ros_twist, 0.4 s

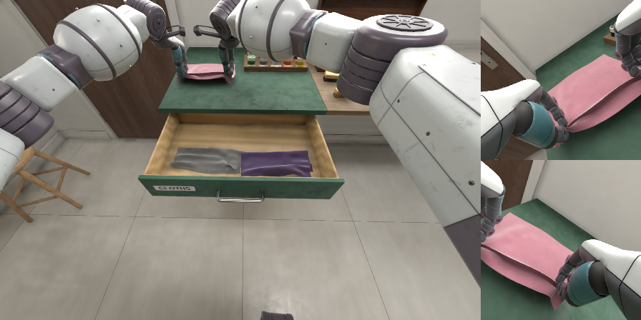R 1029 71 848, -1 0 -100, 100 -1 -1, 0, tips 23 65 149, 30 82 153, 5 77 152. L 1027 270 846, -2 -1 -100, -100 0 2, 0, tips 24 -54 153, 31 -74 153, 4 -63 154. Base. Camera 252 2 1223, 62 1 -79, 2 -100 0

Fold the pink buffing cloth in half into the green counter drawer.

right_twist: {linear: {x: 0.000, y: 0.000, z: 0.000}, angular: {x: 0.00, y: 0.00, z: 0.00}}
right_gripper: {position: 0.000}
right_thumb: {thumb_x: 0.000, thumb_y: 0.000, thumb_z: 0.000}
right_index: {index_x: 0.000, index_y: 0.000, index_z: 0.000}
right_middle: {middle_x: 0.000, middle_y: 0.000, middle_z: 0.000}
left_twist: {linear: {x: 0.000, y: 0.000, z: 0.000}, angular: {x: 0.00, y: 0.00, z: 0.00}}
left_gripper: {position: 0.000}
left_thumb: {thumb_x: 0.000, thumb_y: 0.000, thumb_z: 0.000}
left_index: {index_x: 0.000, index_y: 0.000, index_z: 0.000}
left_middle: {middle_x: 0.000, middle_y: 0.000, middle_z: 0.000}
cmd_vel: {linear: {x: -0.178, y: -0.001}, angular: {z: -0.006}}
